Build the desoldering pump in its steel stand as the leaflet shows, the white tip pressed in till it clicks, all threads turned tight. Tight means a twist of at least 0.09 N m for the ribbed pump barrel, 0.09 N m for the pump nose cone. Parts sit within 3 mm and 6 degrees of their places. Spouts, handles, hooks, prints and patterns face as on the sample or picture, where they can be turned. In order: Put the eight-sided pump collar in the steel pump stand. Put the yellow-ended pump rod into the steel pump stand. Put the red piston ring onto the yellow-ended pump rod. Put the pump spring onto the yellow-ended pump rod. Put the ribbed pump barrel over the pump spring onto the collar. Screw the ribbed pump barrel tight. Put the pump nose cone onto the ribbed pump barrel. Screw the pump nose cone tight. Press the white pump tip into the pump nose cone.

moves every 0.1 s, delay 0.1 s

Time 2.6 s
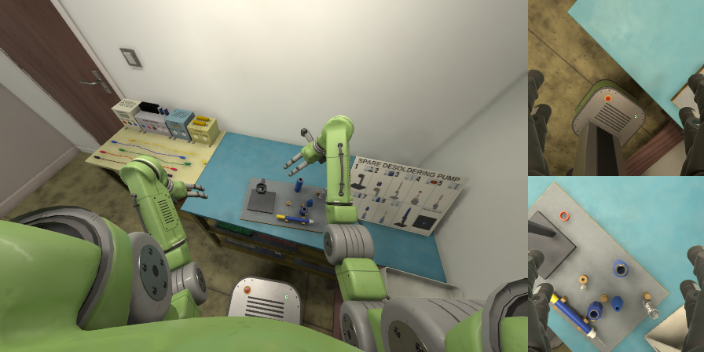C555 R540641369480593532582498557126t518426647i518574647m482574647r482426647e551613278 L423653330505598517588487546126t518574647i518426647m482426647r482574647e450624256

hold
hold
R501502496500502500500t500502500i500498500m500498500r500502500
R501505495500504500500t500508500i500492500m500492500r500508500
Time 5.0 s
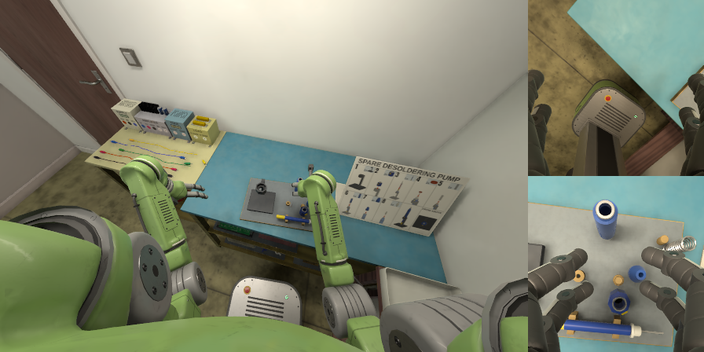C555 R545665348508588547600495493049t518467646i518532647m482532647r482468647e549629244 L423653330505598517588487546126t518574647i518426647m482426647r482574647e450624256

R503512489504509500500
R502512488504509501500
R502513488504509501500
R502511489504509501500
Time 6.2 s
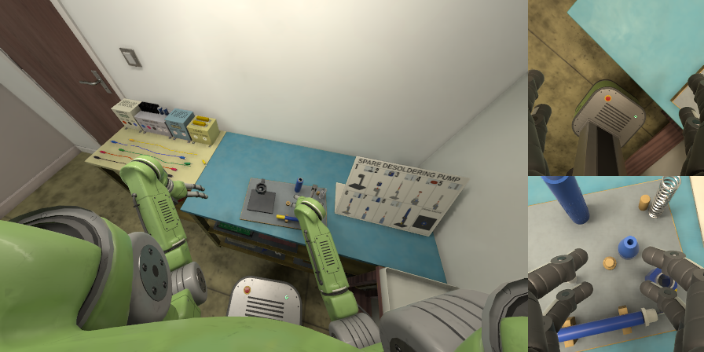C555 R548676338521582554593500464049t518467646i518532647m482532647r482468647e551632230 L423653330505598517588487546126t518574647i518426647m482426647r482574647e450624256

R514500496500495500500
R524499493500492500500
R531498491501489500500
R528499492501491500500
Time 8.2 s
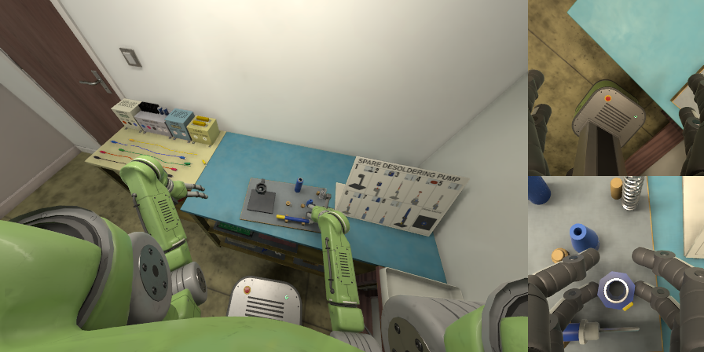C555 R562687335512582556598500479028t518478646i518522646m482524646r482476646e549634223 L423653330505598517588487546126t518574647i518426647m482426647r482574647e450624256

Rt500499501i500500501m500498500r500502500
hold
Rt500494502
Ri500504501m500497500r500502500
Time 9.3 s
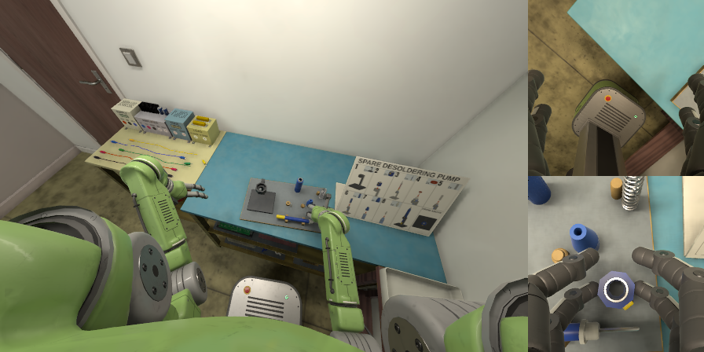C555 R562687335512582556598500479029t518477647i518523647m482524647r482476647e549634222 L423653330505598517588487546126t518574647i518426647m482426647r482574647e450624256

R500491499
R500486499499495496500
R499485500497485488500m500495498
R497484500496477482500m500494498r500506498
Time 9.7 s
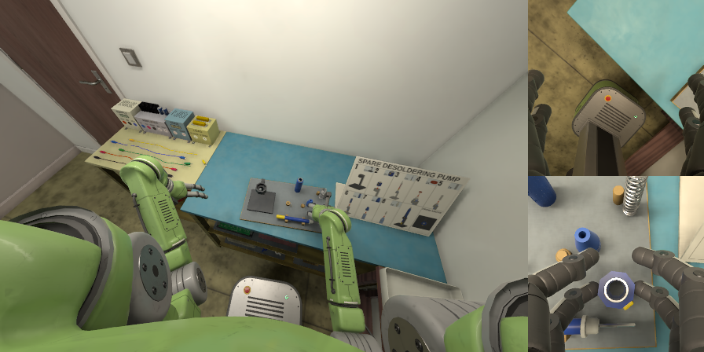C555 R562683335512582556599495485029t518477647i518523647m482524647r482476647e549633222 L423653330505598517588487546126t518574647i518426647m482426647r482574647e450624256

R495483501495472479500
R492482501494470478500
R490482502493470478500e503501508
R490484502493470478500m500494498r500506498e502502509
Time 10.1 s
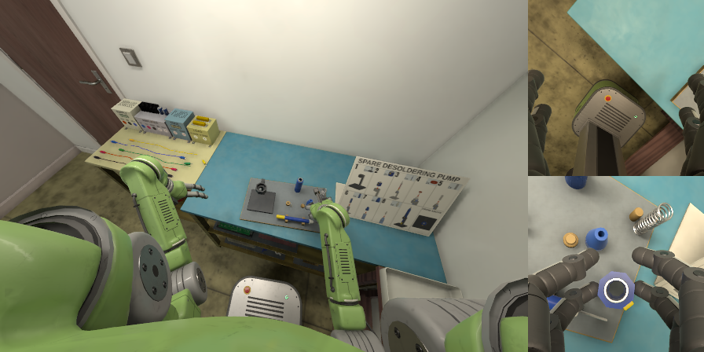C555 R560675335515582555589465528029t518477647i518523647m482524647r482476647e550632224 L423653330505598517588487546126t518574647i518426647m482426647r482574647e450624256

R489484503493470478500e502500509
R488485503492470478500m500493498r500507498e502499510
R487486503492470478500e501499511
R486486503492470478500e500499511
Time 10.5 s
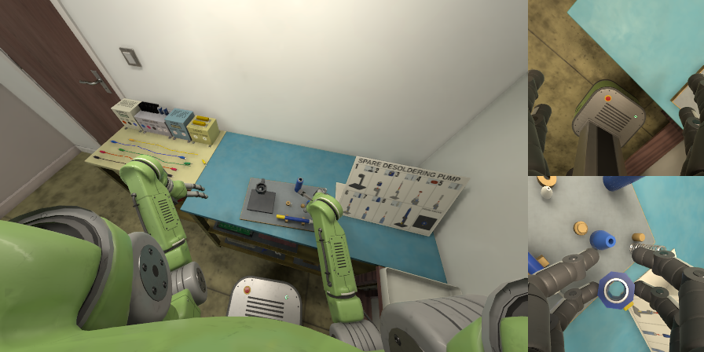C555 R555668337518583553551446567029t518477647i518523647m482524647r482476646e550632228 L423653330505598517588487546126t518574647i518426647m482426647r482574647e450623256

R486486503492470478500e500499512
R486487503491470479500e499499513
R486488503491469479500m500492498r500508498
R485488504491469479500r500508499
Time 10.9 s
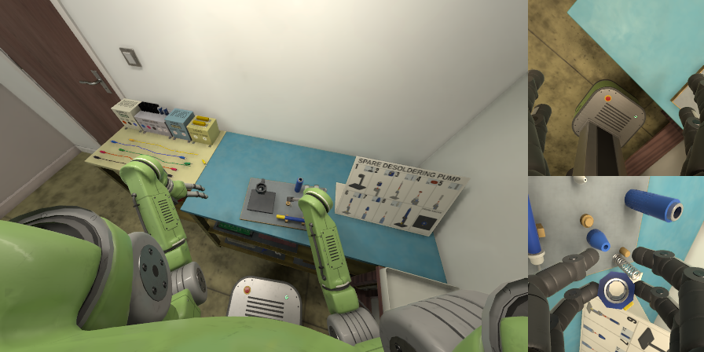C555 R548663338522583552497448585030t518477647i518523647m482524647r482476646e550632233 L423653330505598517588487546126t518574647i518426647m482426647r482574647e450624256

R484488503490470479500
R484488503490470479500
R485489503490470480500
R485489504490470480500r500509498
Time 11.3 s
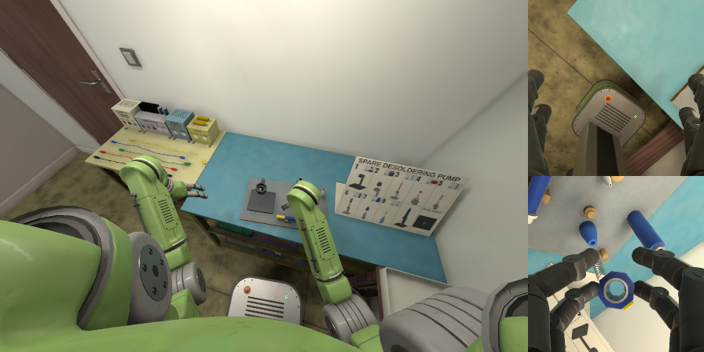C555 R542658340525583550444470577030t518477647i518523647m482524647r482476647e549631238 L423653330505598517588487546126t518574647i518426647m482426647r482574647e450624256

R484489504489469480500m500491498
R483490503489469480500r500509497
R483490503489470480500
R484490504489470480500
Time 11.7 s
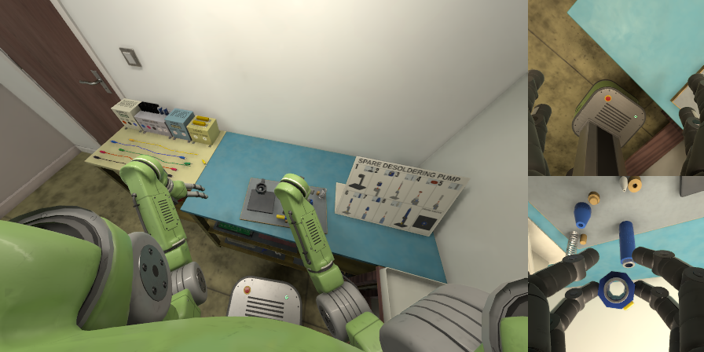C555 R535654342528583548411504545030t518477647i518523647m482524647r482477647e546629245 L423653330505598517588487546126t518574647i518426647m482426647r482574647e450624256

R484491504488469480500m500490498
R483491503488469481500
R483491503488470481500
R483492504487470481500
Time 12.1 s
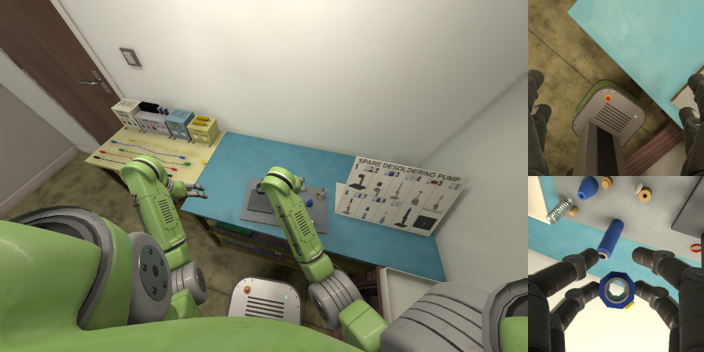C555 R527650344530583547407536497030t518477647i518523647m482524647r482477647e542628251 L423653330505598517588487546126t518574647i518426647m482426647r482574647e450624256

R483492504487470481500m500489497
R483492504487470481500r500509497
R483493503487469481500
R483493503487469482500e487497512
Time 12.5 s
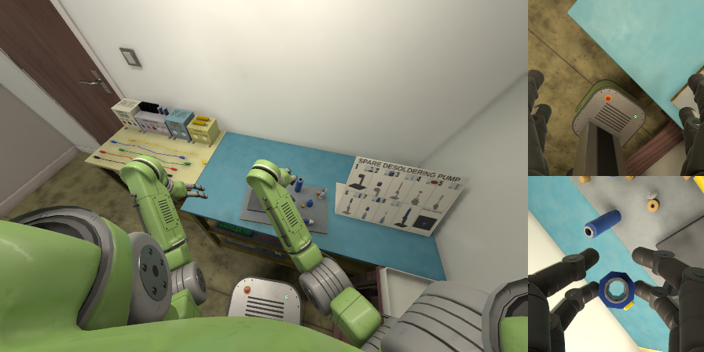C555 R520647346534583545433555449030t518477647i518523647m482524647r482477647e537625257 L424653329505598517588487546126t518574647i518426647m482426647r482574647e450624255

R482493504486470482500e486497514
R483494504486470482500
R482494504486470482500m500488496
R482496504485470482500
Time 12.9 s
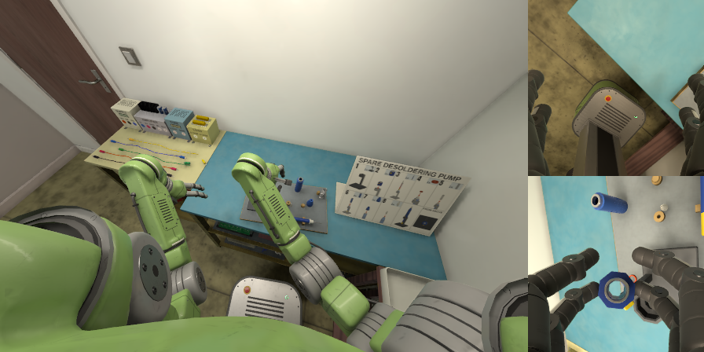C555 R512643348537582543481552417030t518477647i518523647m482524647r482477646e531622263 L423652329505598517588487546126t518574647i518426647m482426647r482574647e450623256

R482497504485469482500
R483499503485469483500r500510497
R482500503485470483500
R484503503485472484500
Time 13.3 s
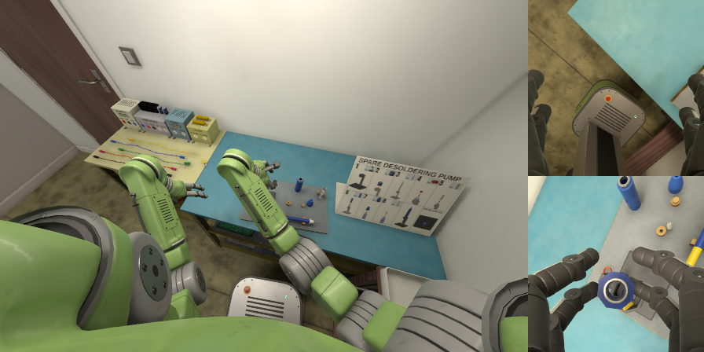C555 R504643350539582541534529410030t518477647i518523647m482523647r482476646e525619268 L424652329505598517588487546126t518574647i518426647m482426647r482574647e451623255

R488507503486474485500r500511497
R493508501489479489500
R497507500493486493500
R500503499497492496500
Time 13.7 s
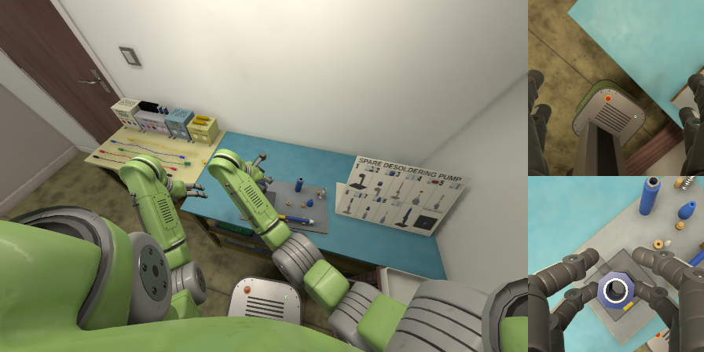C555 R499646352542582540566503425030t518477647i518523647m482523647r482476646e520618271 L424652329505598517588487546126t518574647i518426647m482426647r482574647e451623255

Rr500512497
hold
hold
R502503500499501501500e501494500
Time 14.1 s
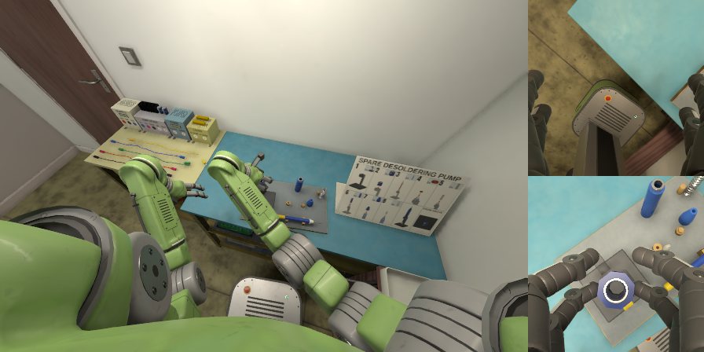C555 R499646352542581540570500428030t518477647i518523647m482523647r482476647e520618271 L424652329505598517588487546126t518574647i518426647m482426647r482574647e451623255

R503507500498502501500e501494501
R503509499499502501500e501499501
R502511499r500513497e501504500
R501509499m500488496e500503499
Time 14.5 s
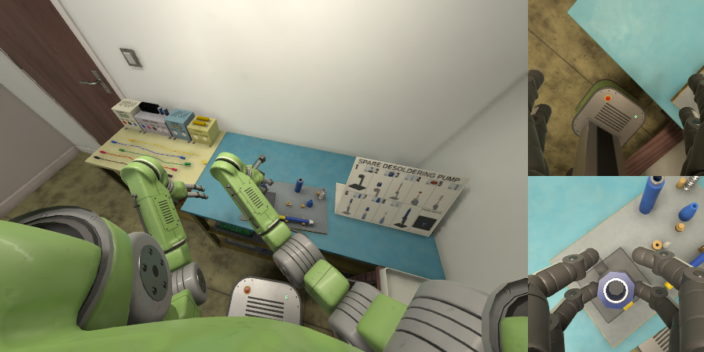C555 R499651352542582538568499427030t518477647i518523647m482523647r482476647e521618271 L424654329505598517588487546126t518574647i518426647m482426647r482574647e451624255

R501507499500500500500e500502499
Re500501500
hold
hold
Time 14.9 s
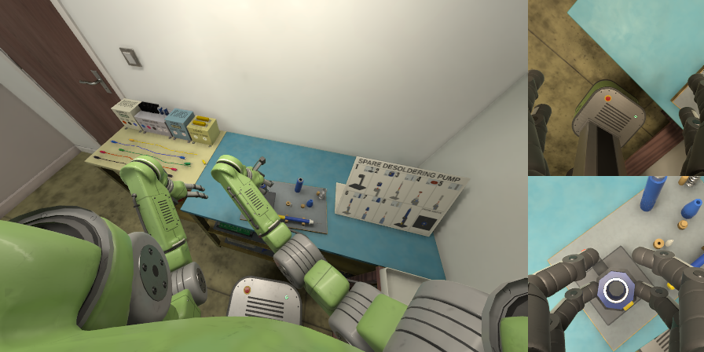C555 R499654352542582538568499427030t518477647i518523647m482523647r482477647e521619270 L424653329505598517588487546126t518574647i518426647m482426647r482574647e451624255

hold
hold
Rr500513496
R501500498
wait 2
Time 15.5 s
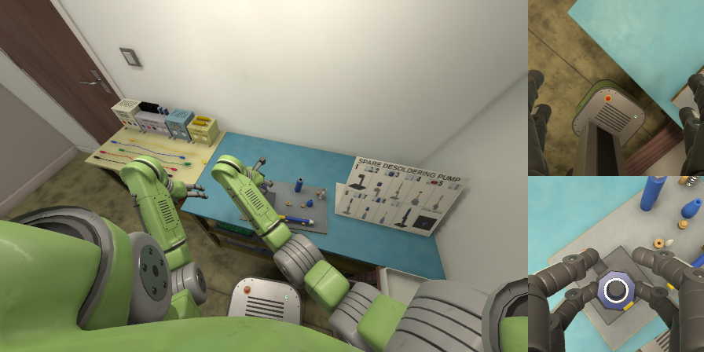C555 R499654352542582538568499427030t518477647i518523647m482523647r482477647e521619270 L424653329505598517588487546126t518574647i518426647m482426647r482574647e451624255

R501499499t500497500i500503500m500490497r500511497
R501498499t500492500i500508500m500496497r500505497
Rm500498497r500503497
Rm500499498r500502498
Rm500500499r500501499
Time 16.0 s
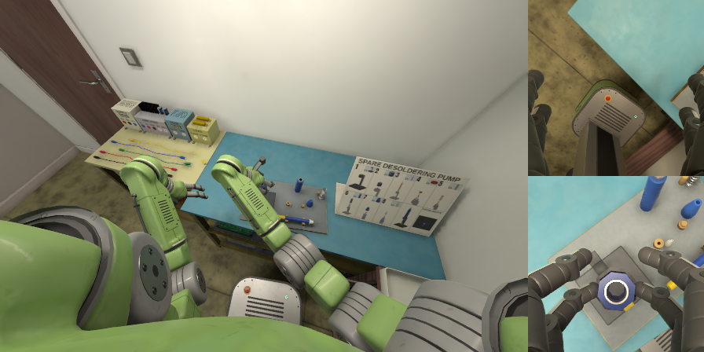C555 R499653352542582538568499427043t518470647i518529647m482524645r482476645e521619270 L424653329505598517588487546126t518574647i518426647m482426647r482574647e451624255

Rm500500499r500500499
Rm500501500r500499500
Rm500502500r500498500
Rm500503501r500497501
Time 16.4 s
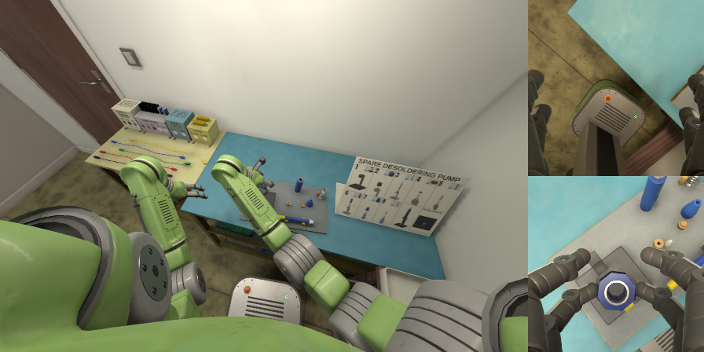C555 R499653352542582538568499427045t518469647i518531647m482525645r482475645e521619270 L424653329505598517588487546126t518574647i518426647m482426647r482574647e451624255

Rm500504501r500496501
Rm500504502r500496501
Rm500503501r500497501
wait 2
R501493498r500499500
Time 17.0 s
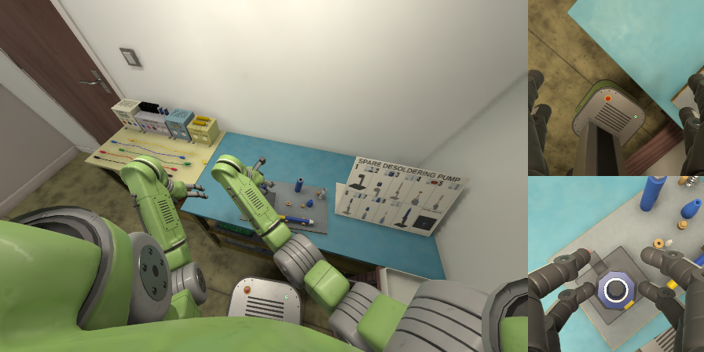C555 R499653352542582538568499427045t518469647i518531647m482530646r482470646e521619270 L424653329505598517588487546126t518574647i518426647m482426647r482574647e451624255

R501486498
R502478498500502502500
R505473497500504504500t500503500i500497500m500497500r500503500
R513476493500506506500t500505500i500495500m500495500r500505500
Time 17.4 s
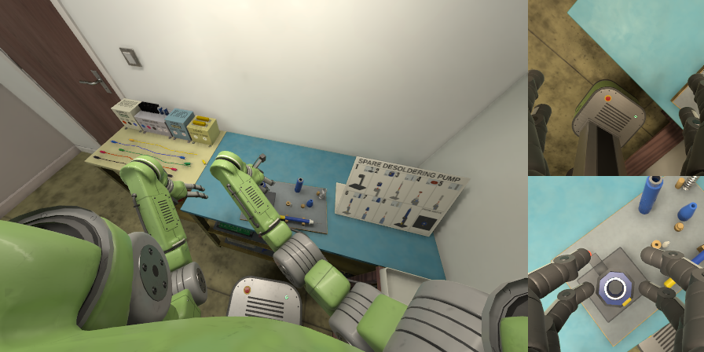C555 R500648352542583537567500426045t518469647i518531647m482531646r482469647e521617271 L424653329505598517588487546126t518574647i518426647m482426647r482574647e451624255

R523486488499508508500t500505500i500495500
R533498484499511510500t500505500i500495500m500495500r500505500
R539508481499513512500t500504500i500495500m500495500r500505500
R540516480498513512500t500503499i500495499m500496499r500504499
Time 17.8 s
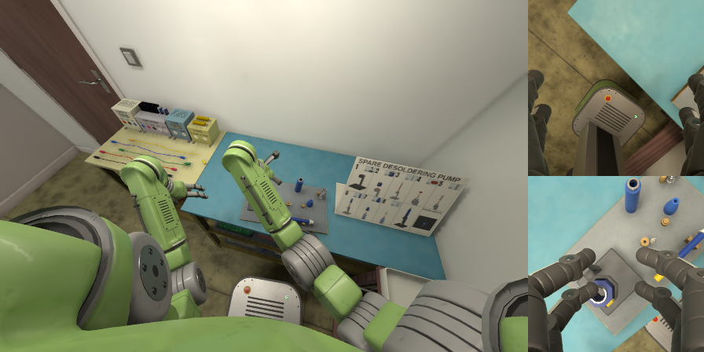C555 R509642347535588532557507418035t518475647i518526647m482526646r482474647e528616268 L424653329505598517588487546126t518574647i518426647m482426647r482574647e451624255

R539520480498513511500t500509497i500487496m500488496r500512496
R538523481497514511500t500502499i500497499m500498499r500502499
R537524481497515511500t500507498i500490497m500490497r500510497
R536525482496515510500t500496502i500505502m500505502r500495502
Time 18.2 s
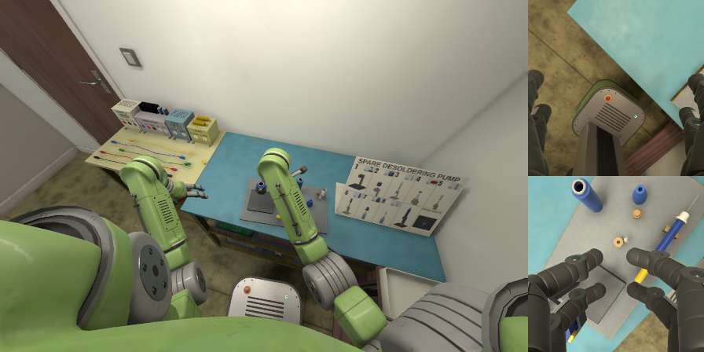C555 R525650339524594524538513408018t518482645i518516644m482517644r482483644e539620259 L423653330505598517588487546126t518574647i518426647m482426647r482574647e450624256

R535526482496514510500i500505502
R535528482496514510500
R535529482496514509500m500503501r500497501
R534529483495515509500
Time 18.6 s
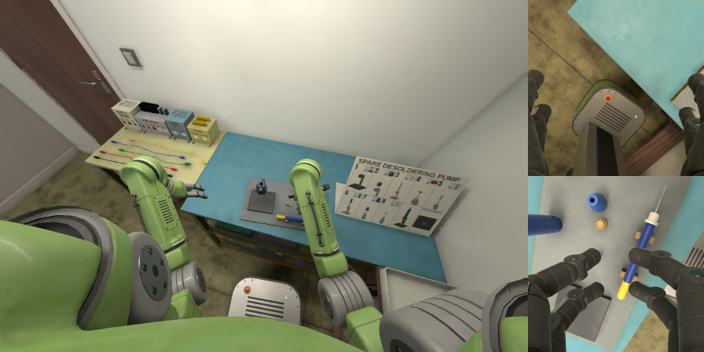C555 R540662331513598514515512402026t518479646i518520646m482521646r482479646e547624250 L423653330505598517588487546126t518574647i518426647m482426647r482574647e450624255

R532530484494515509500
R529530485495514508500
R525528487495512506500
R517521491496509504500
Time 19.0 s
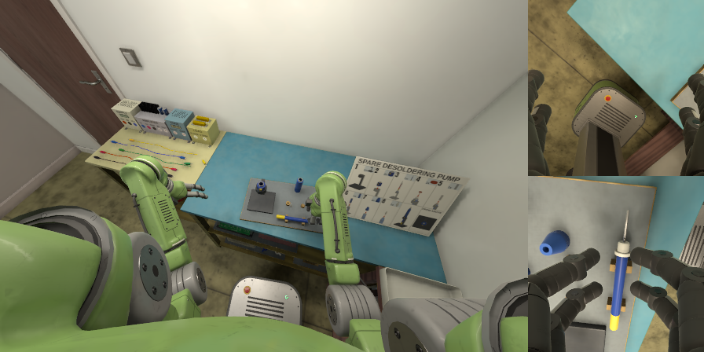C555 R553676324501600505491505401027t518478647i518521647m482522646r482478646e550627245 L423653330505598517588487546126t518574647i518426647m482426647r482574647e450624256

R508513495498505502500
R503506497499502501500
hold
hold
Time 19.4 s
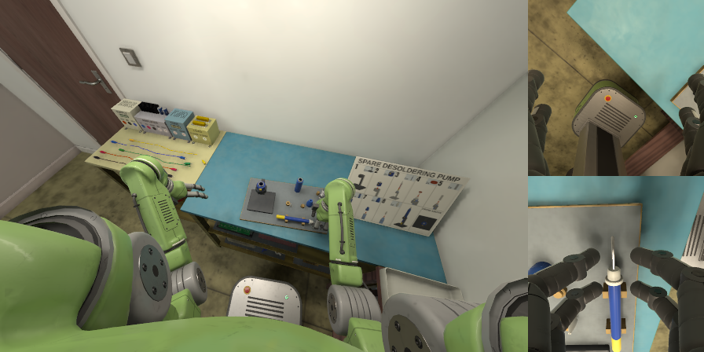C555 R558683321496600501482500402027t518478647i518521647m482522646r482478646e551628245 L423653330505598517588487546126t518574647i518426647m482426647r482574647e450624256

hold
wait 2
R499500500
hold
hold
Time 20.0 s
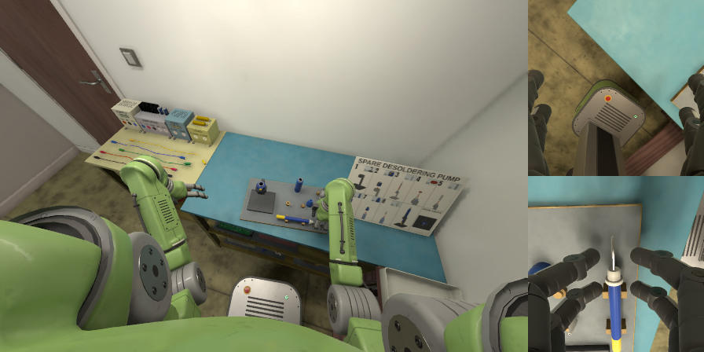C555 R558683321497600501482500402027t518478647i518521647m482522646r482478646e551628245 L423653330505598517588487546126t518574647i518426647m482426647r482574647e450624256

hold
R501503500
R501507500
R501511500
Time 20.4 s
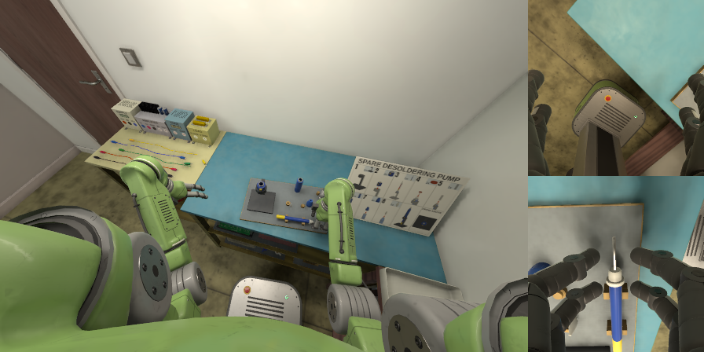C555 R558684322497600500482500402027t518478647i518521647m482522646r482478646e551628245 L423653330505598517588487546126t518574647i518426647m482426647r482574647e450624256

R500515500501501500500
R500513500
R500509499
R500504498
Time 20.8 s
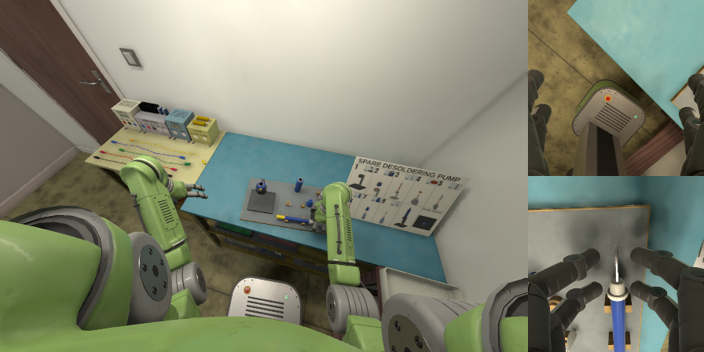C555 R558689322497600501481500402027t518478647i518521647m482522646r482478646e551630245 L423653330505598517588487546126t518574647i518426647m482426647r482574647e450624255

R500501499500500500500
hold
hold
Rt500503500i500497500m500498500r500502500
Rt500505500i500495500m500496500r500504500
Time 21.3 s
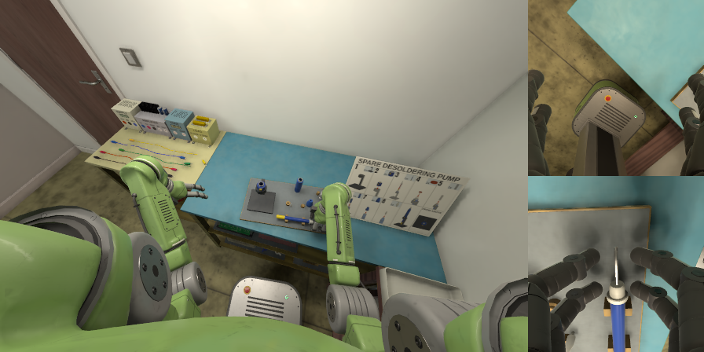C555 R558690322497600501481500402027t518478647i518521647m482522646r482478646e551630245 L423653330505598517588487546126t518574647i518426647m482426647r482574647e450624256

Rt500505500r500504500
Rt500505500i500495500m500496500r500504500
Rt500505500i500495500m500496500r500504500
Rt500505500i500495500m500496500r500504500
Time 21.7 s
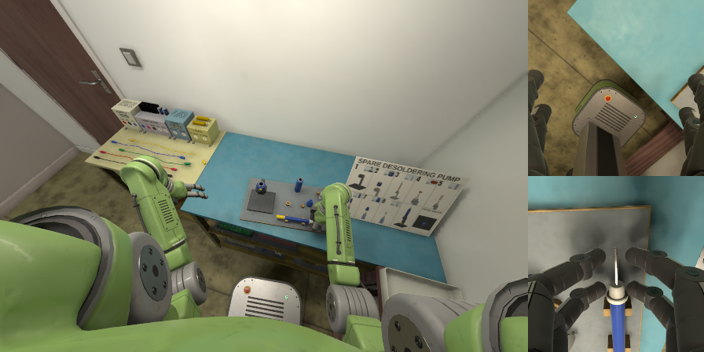C555 R558690322497600501481500402016t518484647i518516647m482518646r482482646e551630245 L423653330505598517588487546126t518574647i518426647m482426647r482574647e450624256

Rt500505500i500495500m500496500r500504500
Rt500505500i500495500m500496500r500504500
Rt500505500i500495500m500501500r500499500
Rt500505500i500495500m500501500r500499500
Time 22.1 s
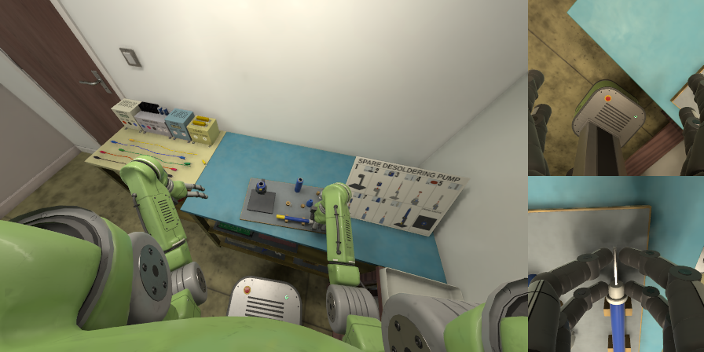C555 R558690322497600501481500402004t518491647i518510647m482515647r482485647e551630245 L423653330505598517588487546126t518574647i518426647m482426647r482574647e450624256

Rt500501500i500495500
Rt500503498i500495497m500493498r500506498
Rt500507496i500489494m500487496r500512496
Rt500511494i500486492m500484494r500516494
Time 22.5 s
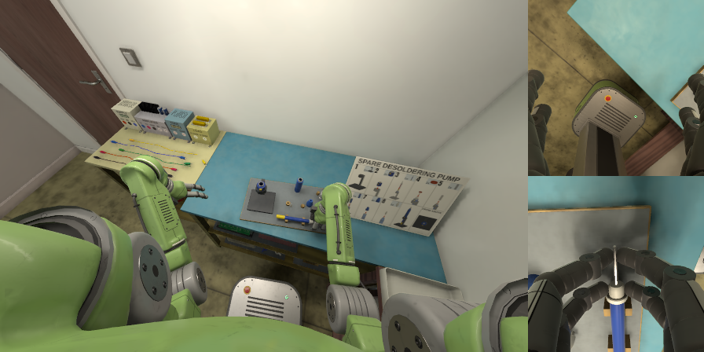C555 R558690322497600501481500402000t518492647i518508647m482515646r482485646e551630245 L423653330505598517588487546126t518574647i518426647m482426647r482574647e450624256

hold
hold
R500493499
R500486499
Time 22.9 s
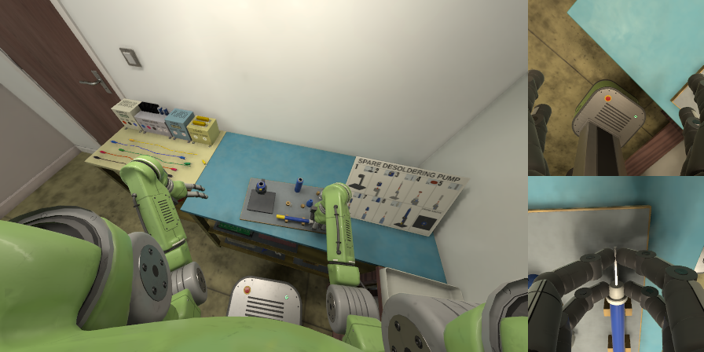C555 R558690322497600501481500402000t518493646i518507646m482514646r482487646e551630245 L423653330505598517588487546126t518574647i518426647m482426647r482574647e450624256

R496477500500501500500e500498502 Le500499500
R492469502501504501500
R485462506503512504500
R478458509504519507500
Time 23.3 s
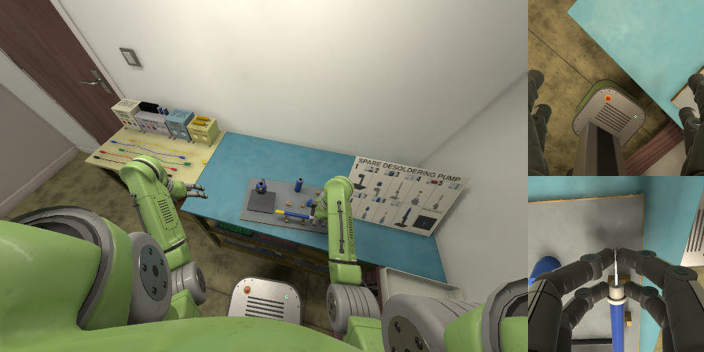C555 R556678323496600503476502403000t518493646i518507646m482514646r482487646e551629245 L423653330505598517588487546126t518574647i518426647m482426647r482574647e450623255

R476459509504523509500
R477462509504526510500
R479466508504528512500
R481469507503528513500
